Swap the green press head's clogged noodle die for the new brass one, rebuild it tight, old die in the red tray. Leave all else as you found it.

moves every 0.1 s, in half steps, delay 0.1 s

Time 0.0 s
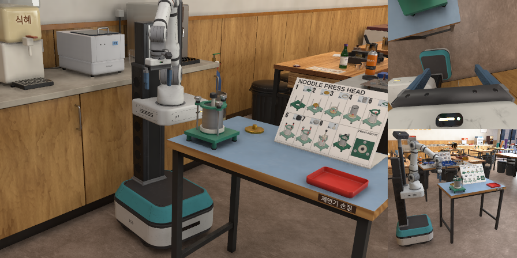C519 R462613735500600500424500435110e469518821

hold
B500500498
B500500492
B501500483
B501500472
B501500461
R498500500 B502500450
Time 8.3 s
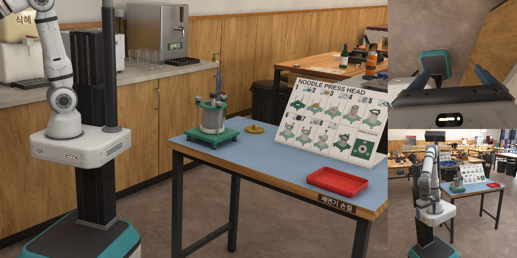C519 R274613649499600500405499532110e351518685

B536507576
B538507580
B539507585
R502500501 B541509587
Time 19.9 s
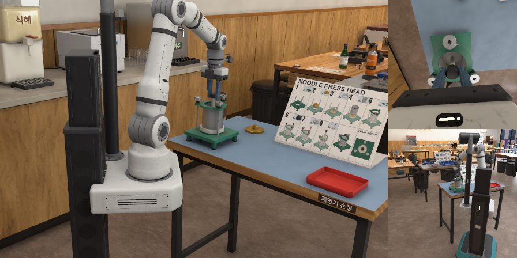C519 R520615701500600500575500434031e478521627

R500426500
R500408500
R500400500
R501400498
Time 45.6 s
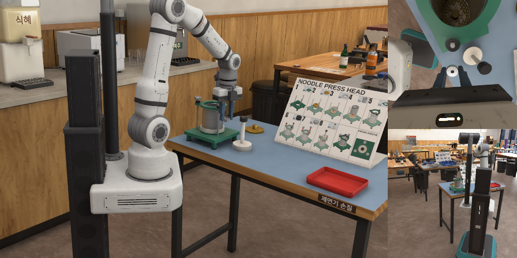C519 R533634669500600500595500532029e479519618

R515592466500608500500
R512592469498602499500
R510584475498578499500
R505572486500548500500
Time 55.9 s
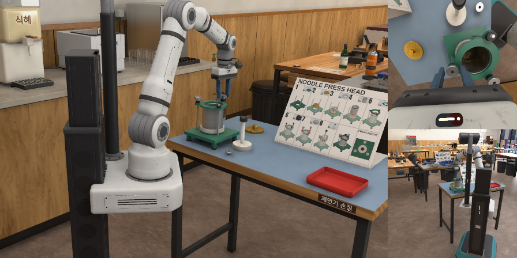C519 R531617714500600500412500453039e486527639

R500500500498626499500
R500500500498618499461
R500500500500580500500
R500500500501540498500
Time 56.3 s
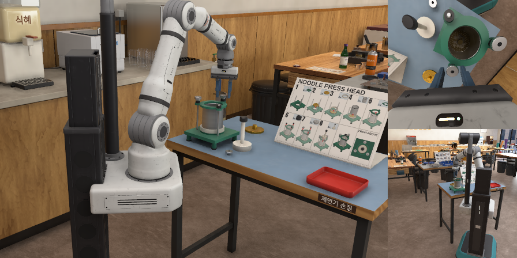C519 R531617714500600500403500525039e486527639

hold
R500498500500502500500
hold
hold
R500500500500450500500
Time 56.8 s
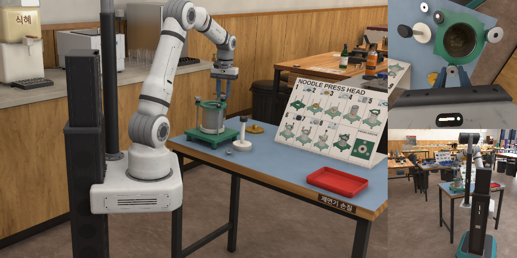C519 R531617714500600500406500534029e486527639

R500498500500400500500
R500498500500376500500
R500498500500376500500
R500498500500376500500
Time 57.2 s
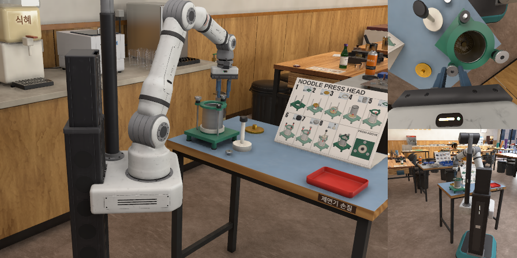C519 R531617714500600500402500479029e486527639

R500498500502376501500
R501498498502374501500
R501498498500374500500
R500498500500376500500
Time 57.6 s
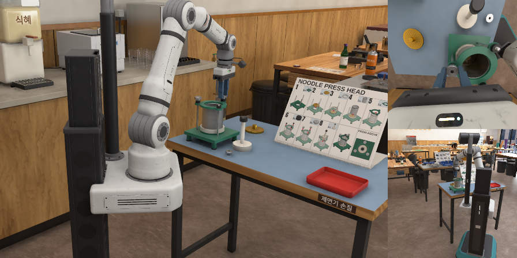C519 R531617714500600500456500410029e486527639

R500498500500376500500
R500498500500374500500
R502498501500374500500
R502498501500376500500
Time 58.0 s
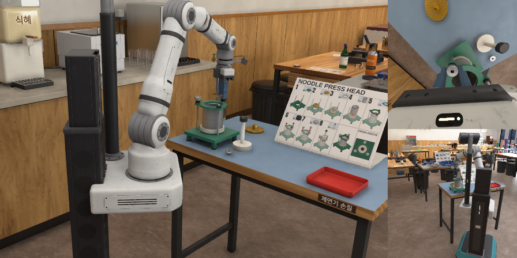C519 R531617714500600500542500409029e486527639

R502498501502376501500
R502498501502374501500
R502498501502374501500
R500498500500376500500
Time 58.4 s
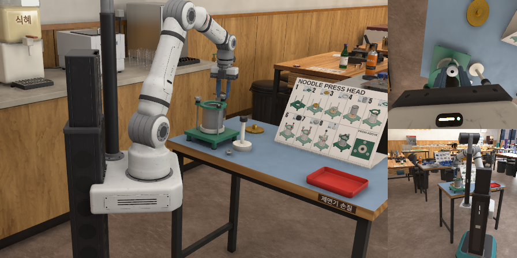C519 R531617714500600500597500476029e486527639

R500498500500376500500
R500498500500374500500
R500498500502374501500
R500498500502376501500
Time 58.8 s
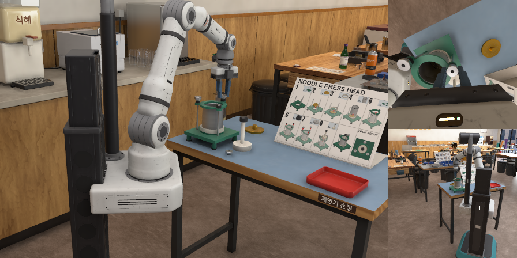C519 R531617714500600500579500561029e486527639

R500498500500376500500
R500498500500374500500
R500498500500374500500
R500498500500376500500
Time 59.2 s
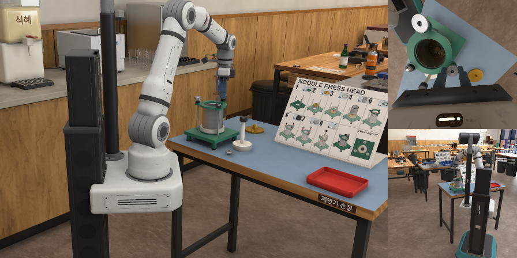C519 R531617714500600500490500600029e486527639

R500498500502382501510
R500498500502418501500
R500500500500468500500
R498500499500538500500
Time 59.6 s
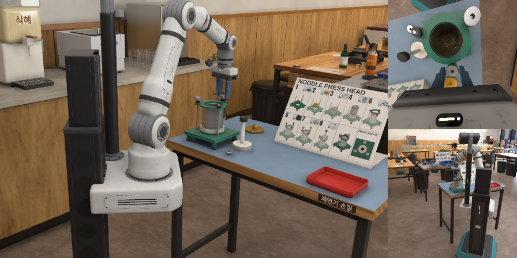C519 R531616714500600500431500572038e486527639

R498500499500592500500
R500500500500620500500
R500500500498624499500
R500500500498624499500
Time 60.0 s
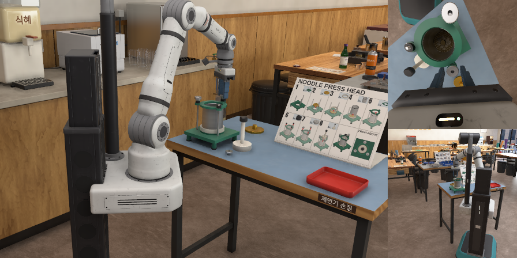C519 R531616714500600500474500597039e486527639

R500500500500624500500
R500500500500626500500
R500500500500626500500
R500498500500624500500
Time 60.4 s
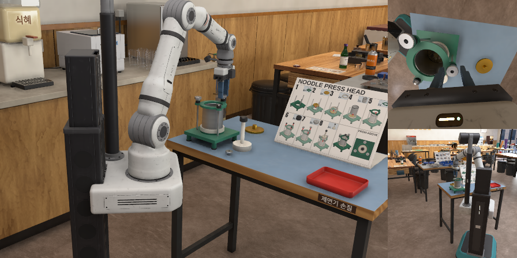C519 R531617714500600500560500580039e486527639

R500498500500624500500
R500500500500626500500
R500500500500626500500
R498500499499624502500
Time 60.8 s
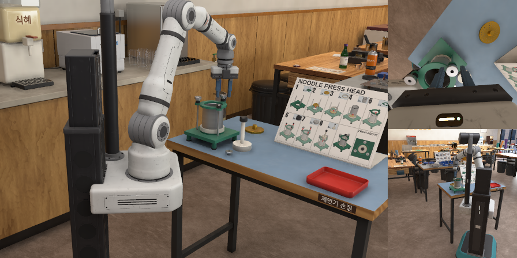C519 R531616714500600500600500504039e486527639

R500500500499624502500
R500500500498624499500
R500500500498626499500
R498498499500626500500
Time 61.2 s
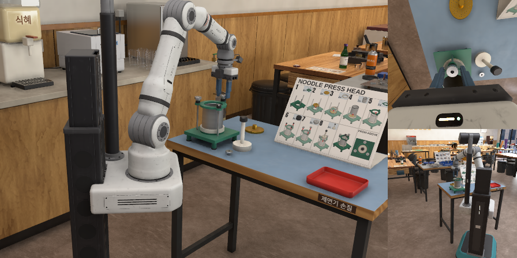C519 R531617714500600500565500424039e486527639

R500500500500624500500
R500500500500624500500
R500500500500624500500
R500498500500626500500
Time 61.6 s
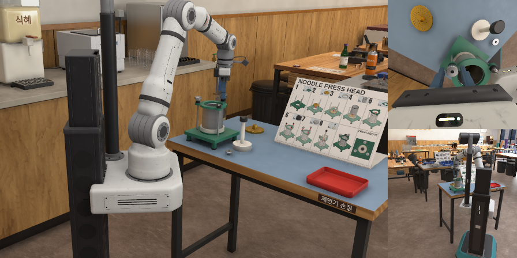C519 R531617714500600500471500404039e486527639

R500500500500626500500
R500500500498624499500
R500500500498624499500
R500498500500624500500
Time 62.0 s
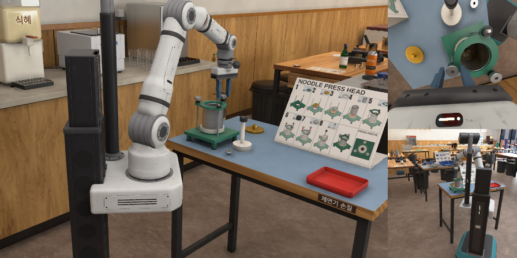C519 R531617714500600500412500453039e486527639

R500500500500618500462
R500500500500582500500
R500500500498540499500
hold
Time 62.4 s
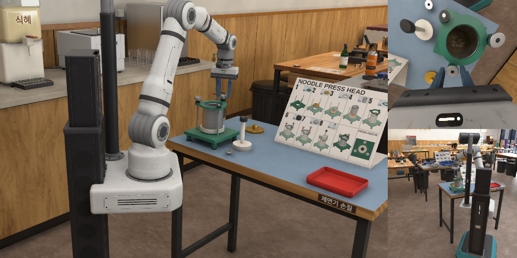C519 R531617714500600500404499529032e486527639

R500498500500502500500
hold
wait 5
R500496500500450500500
R500496500500400500500
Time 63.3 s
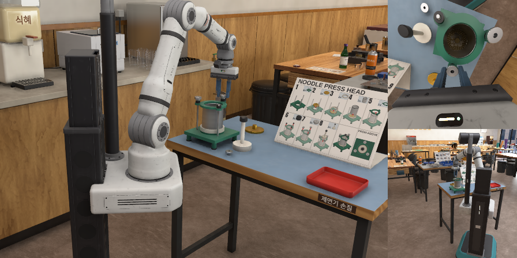C519 R531617714500600500405500531029e486527639

R500496500502378501500
R500496500502376501500
R500496500502376501500
R500496500502376501500
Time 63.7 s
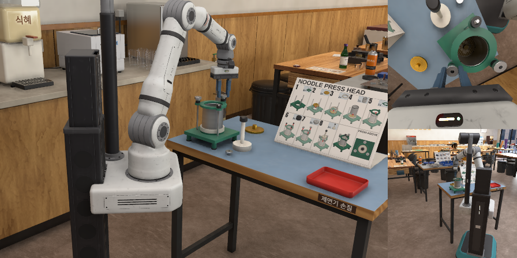C519 R531617714500600500409500458029e486527639

R500496500502374501500
R500496500500374500500
R500496500500376500500
R500496500500376500500
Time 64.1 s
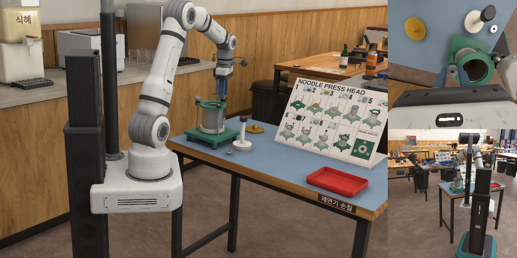C519 R531616714500600500477500403029e486527639

R500496500502374501500
R500496500502374501500
R500496500502376501500
R500496500502376501500
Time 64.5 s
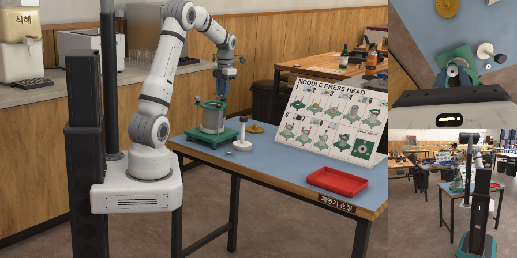C519 R531616714500600500561500421029e486527639

R500496500502374501500
R500496500502374501500
R500496500502376501500
R500496500500376500500
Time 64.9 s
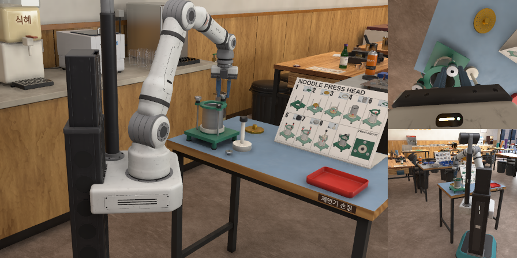C519 R531616714500600500600500499029e486527639

R500496500500374500500
R500496500502374501500
R499496502500376500500
R500496500500376500500
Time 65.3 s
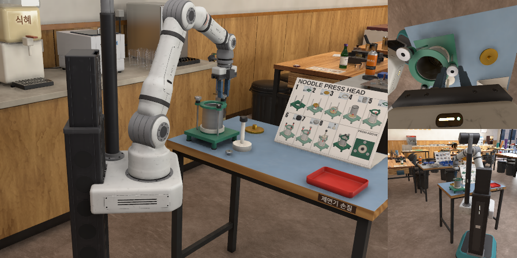C519 R531616714500600500563500577029e486527639

R500496500500374500500
R500496500500374500500
R500496500502376501500
R498496499500382500510
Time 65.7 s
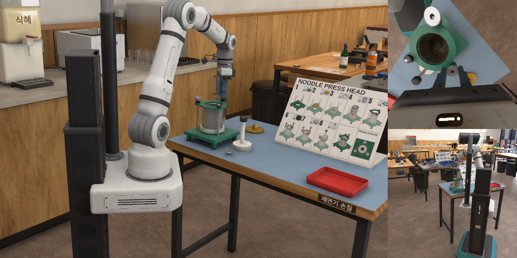C519 R531616714501600500468500595029e486527639

R498496499500418500509
R498496499500468500500
R500498500500538500500
R500502500499592502500
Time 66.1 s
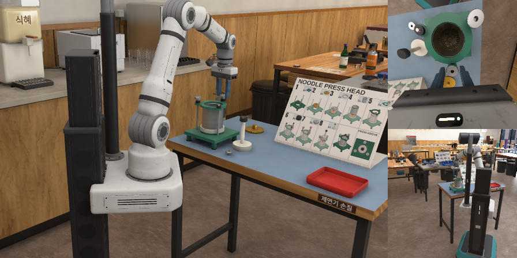C519 R531616714501600500429500571038e485526638

R500502500499620502500
R500500500500624500500
R500500500500624500500
R500500500498624499500
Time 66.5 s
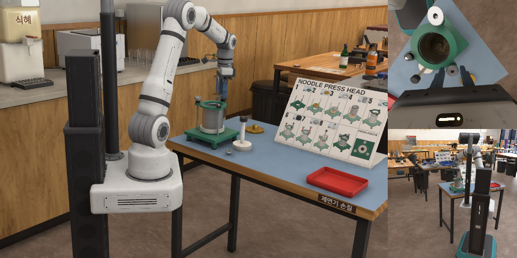C519 R531616714500600500496500600038e486527639

R500500500498626499500
R500498500500626500500
R500498500500624500500
R500500500500624500500
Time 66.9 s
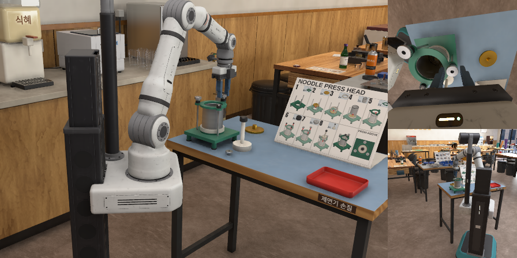C519 R531616714500600500576500565038e486527639

R500500500498624499500
R498500499500618500462
R498500499500582500500
R500500500500532500500
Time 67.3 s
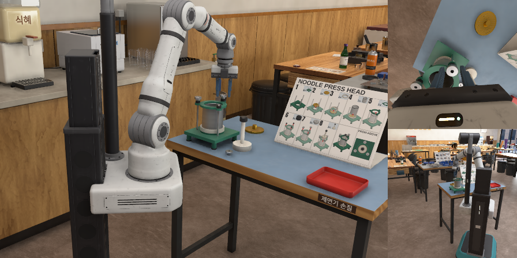C519 R531616714500600500599500483038e486527639

R500498500500462500500
R500500500500408500500
R500500500500380500500
R500500500500376500500
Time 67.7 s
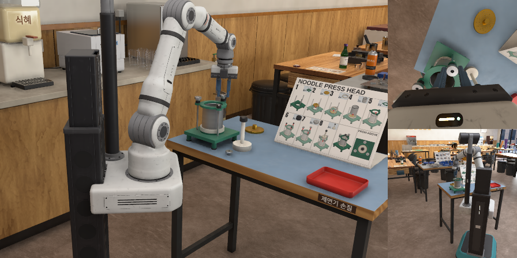C519 R531616714500600500600500510029e486527639

R500500500500376500500
R500500500500374500500
R500500500500374500500
R500500500500376500500
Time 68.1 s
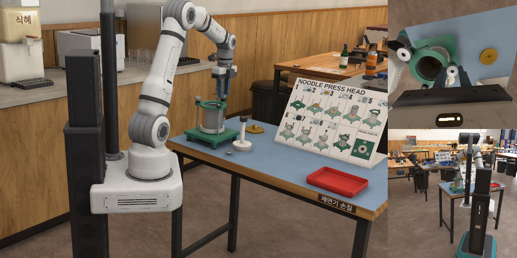C519 R531616714500600500563500577029e486526639

R500500500500376500500
R500498500499374502500
R500494500499374502500
R500492500502384501500
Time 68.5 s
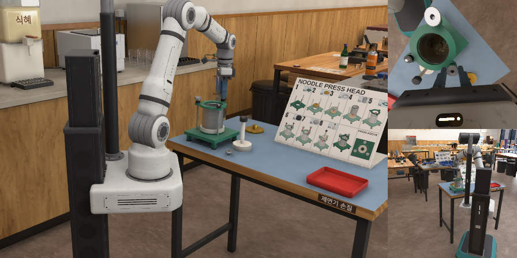C519 R531616714500600499468501595029e486527639

R500492500502426501500
R500496500500470500500
hold
hold
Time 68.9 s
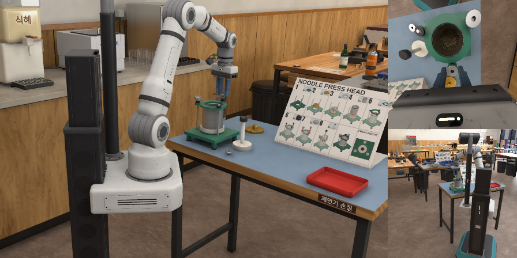C519 R531615714500600500431500572029e486526638

hold
R500492500
R500484500500506500500
R509478501500532500500
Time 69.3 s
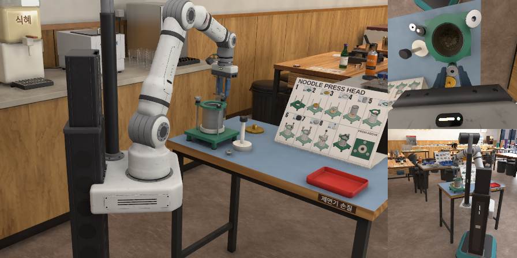C519 R531614714500600500431500572029e486526638

R521478505500564500500
R531490508500592500500
R536502509500608500500
R539518508500614500500
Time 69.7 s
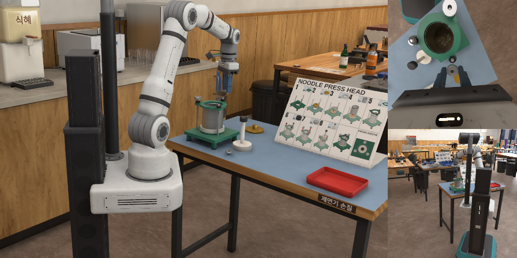C519 R536611715500600500474500597029e487527639

R539532508498616499500
R537548510498618499500
R537558510498618499500
R536564509501616498500
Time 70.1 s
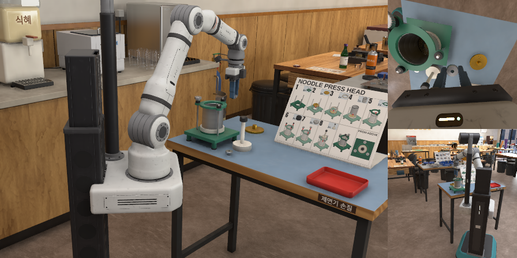C519 R544619717500600499555501584029e493531644

R537564507501616498500
R537568507500618500500
R537574510500616500500
R533592509498604499500
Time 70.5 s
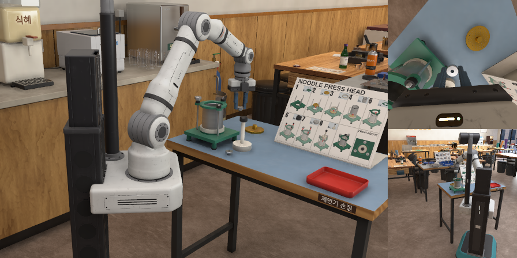C519 R552633719500600500599500515029e499537649

R528604506498588499500
R519604504500562500500
R512590501501540498500
R504562501501520498500
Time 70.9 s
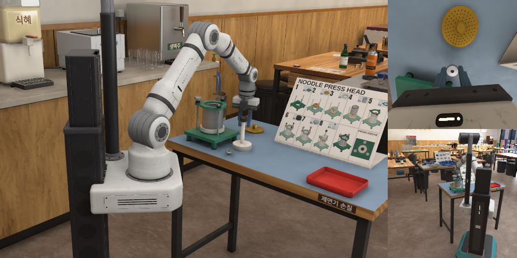C519 R557653720499600499592500461029e507546657

R502538501500508500515
R500516500500500500500
R500506500
hold
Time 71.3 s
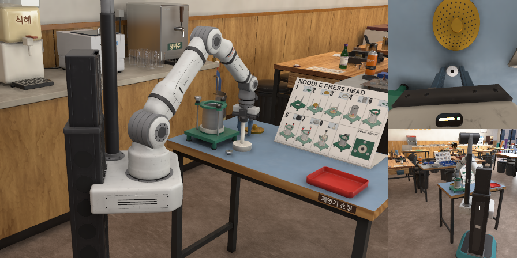C519 R557661720500600499589500455039e510550660

hold
hold
R498470499500502500500
R496440499500506500500
R485412497500520500500
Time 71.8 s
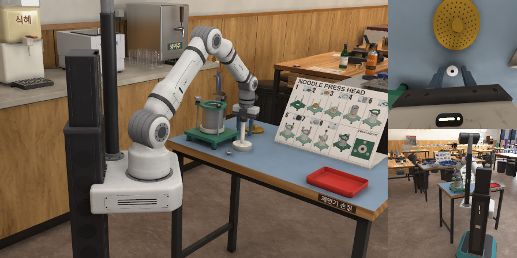C519 R557659720500600499589500455044e509549659

R475404494500538500500
R461402489500558500500
R452404485500574500500
R447408484500582500500
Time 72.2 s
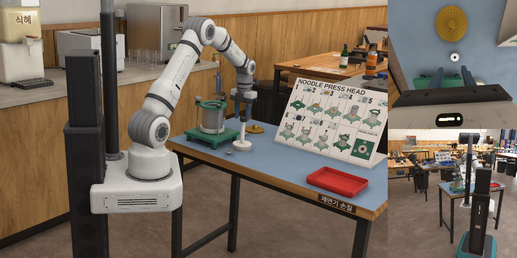C519 R552640719500600500575500434044e502540653

R446408486500584500500
R445410484499586502500
R441414482499590502500
R437436481499596502500
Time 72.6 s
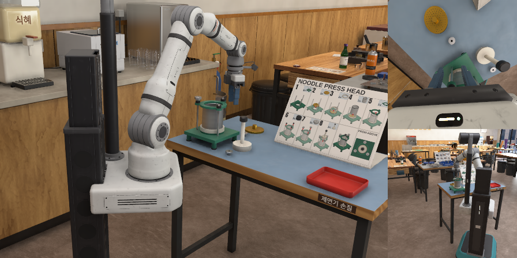C519 R540619715500600500517500401044e489529641

R434460482500602500500
R431478482500606500500
R432484481500608500500
R431486479499608502500
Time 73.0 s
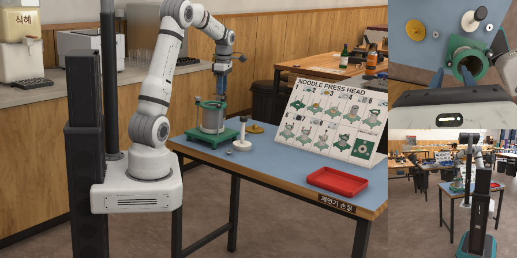C519 R528611712500600500454501411044e483524635

R432486481499608502500
R432486481500606500500
R432486481500604500500
R443488483500588500500
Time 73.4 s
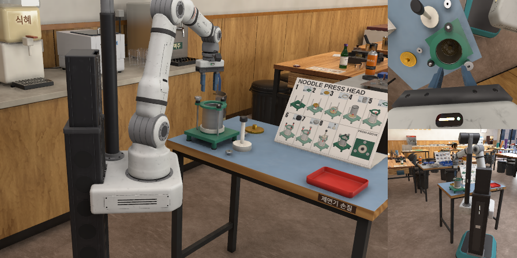C519 R514608707500600500405500468044e475521627

R457492488499568502500
R477496494499540502500
R491498499
hold
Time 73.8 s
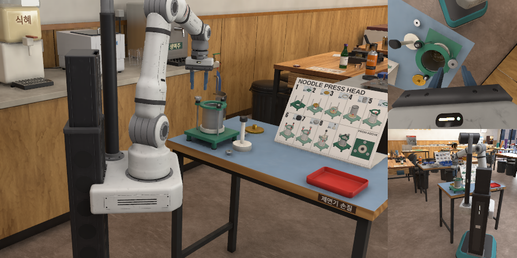C519 R504606705500600500402500517044e471519623

hold
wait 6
R500502500
hold
hold
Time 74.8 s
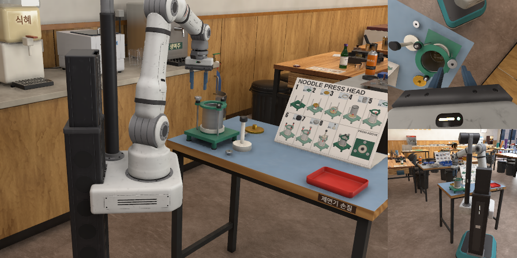C519 R504606705500600500402500518044e471519623

hold
R500510500
R500522500
R500536500
R500540500
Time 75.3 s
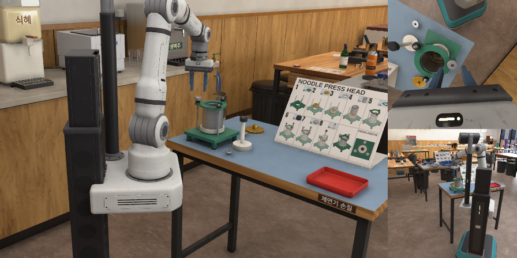C519 R504610705500600500402500518044e472520624

R501538498
R500526500500500500460
R500514500500500500460
R498506499500500500460
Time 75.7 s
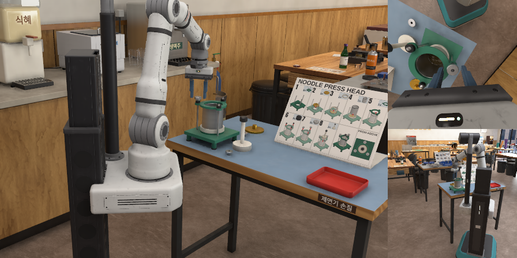C519 R504617705500600500402500518044e473520626

R500502500501500498460
R500500500
R500500500500500500500
hold
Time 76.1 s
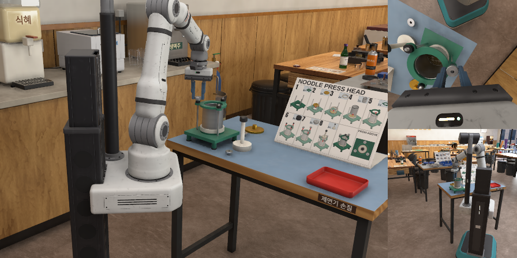C519 R504617705500600500402500518029e473520626

hold
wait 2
R500500500500450500500
R500500500500400500500
R500500500502378501500
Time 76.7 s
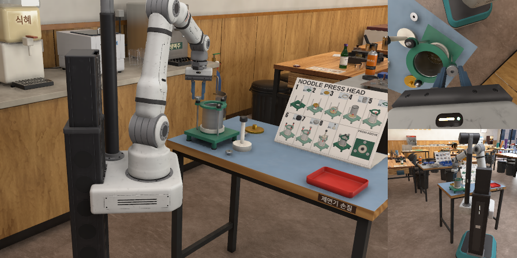C519 R504617705500600500400500495029e473520626

R500500500502376501500
R500500500500376500500
R500500500500374500500
R500500500500374500500
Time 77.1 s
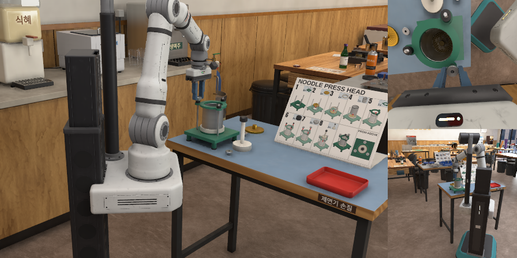C519 R504617705500600500441500419029e473520626

R500500500500376500500
R500500500500376500500
R500500500499374502500
R500500500499374502500
